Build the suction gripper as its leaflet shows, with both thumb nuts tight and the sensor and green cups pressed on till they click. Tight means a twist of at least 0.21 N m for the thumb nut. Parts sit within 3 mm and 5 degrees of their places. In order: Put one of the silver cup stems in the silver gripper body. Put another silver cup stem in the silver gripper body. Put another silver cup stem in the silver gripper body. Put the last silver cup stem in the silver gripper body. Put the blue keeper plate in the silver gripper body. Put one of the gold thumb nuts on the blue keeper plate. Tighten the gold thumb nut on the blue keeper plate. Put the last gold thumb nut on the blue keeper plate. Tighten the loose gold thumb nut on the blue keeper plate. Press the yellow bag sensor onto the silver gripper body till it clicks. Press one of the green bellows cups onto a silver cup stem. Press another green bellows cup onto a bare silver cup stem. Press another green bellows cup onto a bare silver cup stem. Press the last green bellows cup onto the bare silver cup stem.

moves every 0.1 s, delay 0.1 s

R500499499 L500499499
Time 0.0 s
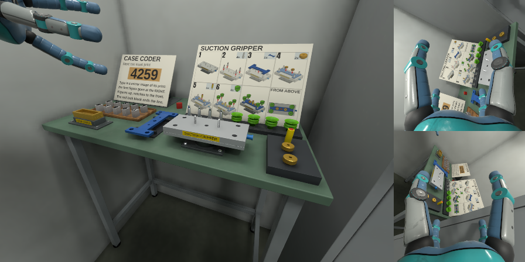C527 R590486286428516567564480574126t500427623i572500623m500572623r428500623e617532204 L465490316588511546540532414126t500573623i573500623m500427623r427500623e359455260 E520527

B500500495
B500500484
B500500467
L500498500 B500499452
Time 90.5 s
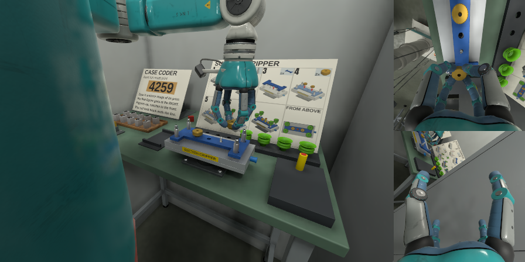C523 R608488217486516598596480518126t500427623i572500623m500572623r428500623e578534136 L519531336500600500465500594020t500516622i517500623m500483623r483500623e450476359 E559523

L493508507501476500500
L496507503500483500500
L498504501500491500500
hold
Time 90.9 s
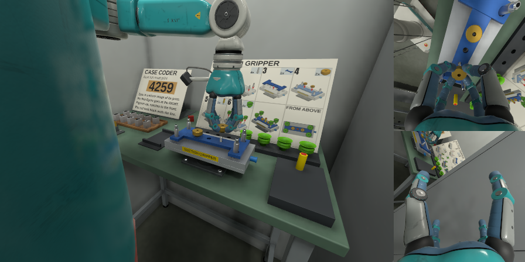C523 R608487217486516598596480517126t500427623i572500623m500572623r428500623e578534136 L517535338500600500436500577020t500516622i517500623m500483623r483500623e447475358 E559523

L500498499
hold
L500499499
L499502500
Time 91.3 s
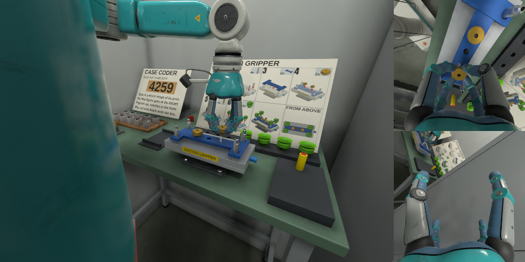C523 R608487217486516598596480517126t500427623i572500623m500572623r428500623e578534136 L517535338500600500436500577020t500516622i517500623m500483623r483500623e447475358 E559523

L499505500
L499505500
L499503499
L499502499
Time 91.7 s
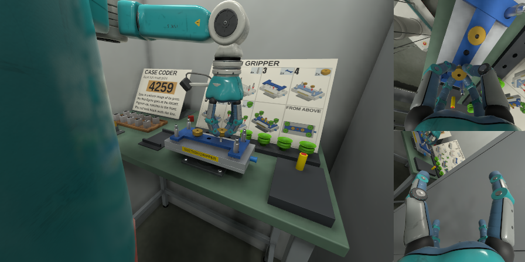C523 R608487217486516598596480517126t500427623i572500623m500572623r428500623e578534136 L517538338500600500436500577020t500516622i517500623m500483623r483500623e447476358 E559523

L500501499
L500500500
hold
hold
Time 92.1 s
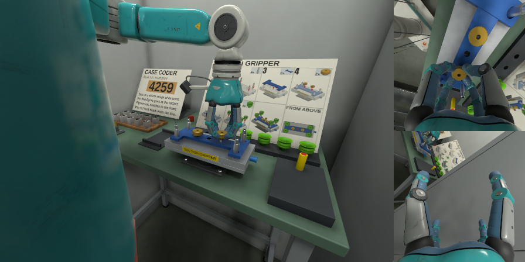C523 R608487217486516598596480517126t500427623i572500623m500572623r428500623e578534136 L517539338500600500436500577020t500516622i517500623m500483623r483500623e447477358 E559523

hold
L500500500t500486493i478500487m500522488r522500488
L500502500
L500502499t500487493i479500488m500520489r520500489
L500501499500503500500i480500489
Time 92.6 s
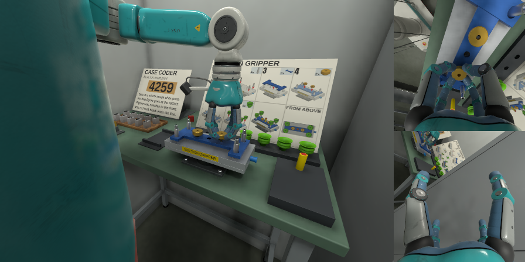C523 R608487217486516598596480517126t500427623i572500623m500572623r428500623e578534136 L517540338500600500436500577020t500516623i517500623m500483623r483500623e448477358 E559523

L500499499500522500500t500487493r519500489
L500499499499542500500m500519490
L500499499499550500500
L500499499499551499500
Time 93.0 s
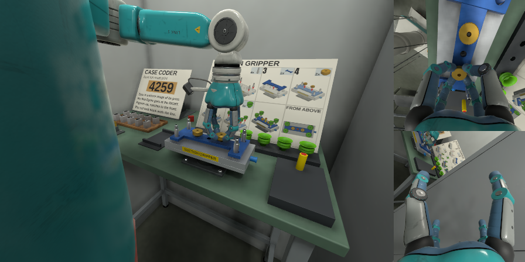C523 R608487217486516598596480517126t500427623i572500623m500572623r428500623e578534136 L516540338500600500473500596021t500517623i517500623m500483622r483500623e448477358 E559523

L500499499500552499500
L500499499500553500500
L500499499500553500500
L500499499499552500500e502497500
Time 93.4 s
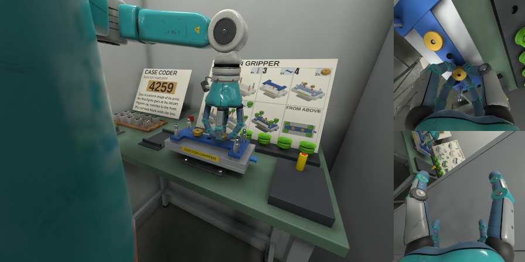C523 R608487217486516598596480517126t500427623i572500623m500572623r428500623e578534136 L517540338500600500540500592021t500516623i517500623m500483622r483500623e448477358 E559523

L500499499499552500500
L500499499499552499500
L500499500500552499500t500488494i481500489r518500490
L500499500500552500500
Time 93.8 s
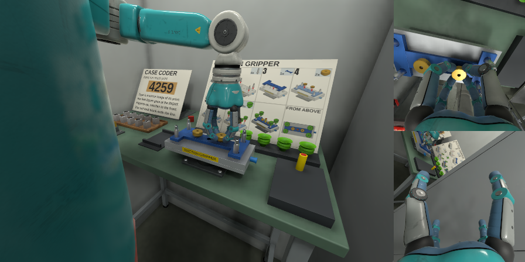C523 R608488217486516598596480517126t500427623i572500623m500572623r428500623e578534136 L517541338500600500593500536020t500516623i517500623m500483623r483500622e448477358 E559523

L500498500500553500500
L500498500499552500500
L500499500499552499500
L500499500500552499500e501496500
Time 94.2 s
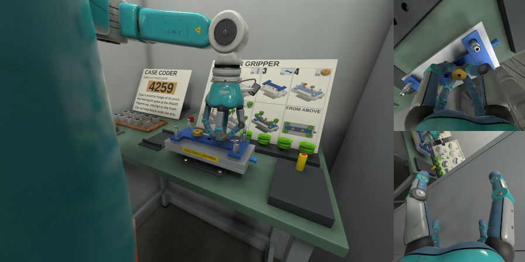C523 R608488217486516598596480517126t500427623i572500623m500572623r428500623e578534136 L517541338500600500587500451021t500516623i517500623m500483623r483500623e448477358 E559523

L500498500500552499500
L500498500499552500500
L500498500499552500500
L500498500500552500500
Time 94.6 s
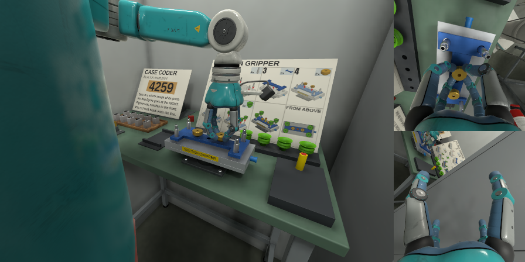C523 R608487217486516598596480517126t500427623i572500623m500572623r428500623e578534136 L517540338500600500527500404021t500516623i517500623m500483623r483500623e448475359 E559523

L500498500500552499500
L500498500500552499500
L500498500500552500500
L500498500500552500500
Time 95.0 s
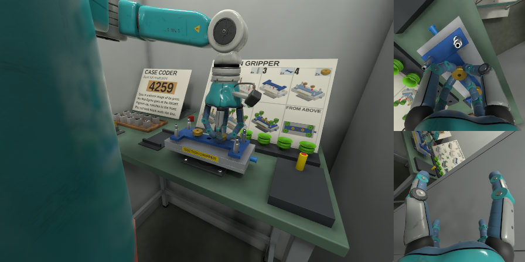C523 R608487217486516598596480517126t500427623i572500623m500572623r428500623e578534136 L517540338500600500451501413021t500517623i517500623m500483623r483500623e448475359 E559523

L500498500499552500500e501496501
L500498500499552500500t500490495i486500493m500514493r515500493
L501498500500553500500t500497499i495500498m500505498r505500498
L500498500500549499500t500501500i501500500m500499500r499500500
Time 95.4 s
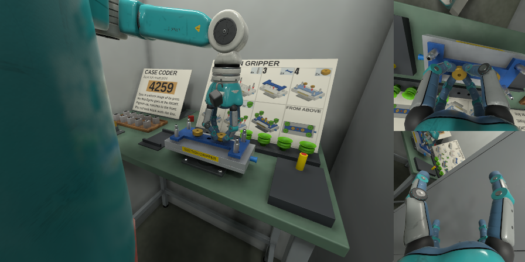C523 R608487217486516598596480517126t500427623i572500623m500572623r428500623e578534136 L516540338500600500403500474021t500517623i517500623m500483623r483500623e448474359 E559523

L500499499499530499500t500502500i502500500m500498500r498500500
L500499499500511500500t500503500i503500500m500497500r497500500
Lt500504500i503500500m500496500r496500500
Lt500505500i505500500m500495500r495500500
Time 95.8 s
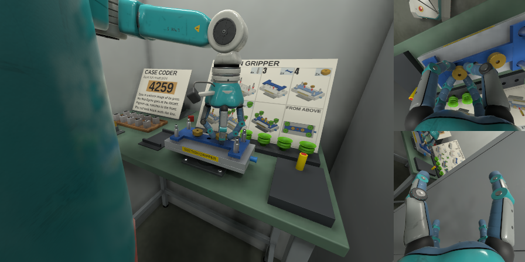C523 R608487217486516598596480517126t500427623i572500623m500572623r428500623e578534136 L517540338500600500401500511027t500520623i520500623m500480623r480500623e448474359 E559523

hold
hold
L500498500500477500500
L500498500500454500500
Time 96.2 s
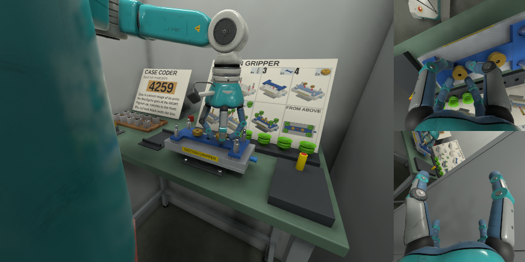C523 R608487217486516598596480517126t500427623i572500623m500572623r428500623e578534136 L517540338500600500400500507035t500525623i524500623m500476623r476500623e448474359 E559523

L499499500500446500500
L499498500500446500500
L499498500500446500500e501498500
L499498500500446501500
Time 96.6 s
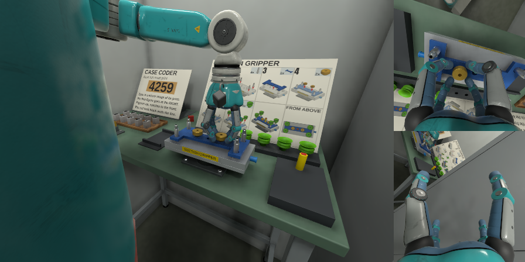C523 R608487217486516598596480517126t500427623i572500623m500572623r428500623e578534136 L517540338500600500426500433036t500525623i524500623m500476623r476500623e448475358 E559523

L500498500501447501500
L500499499501446500500
L499498499501445500500
L499498500500446500500
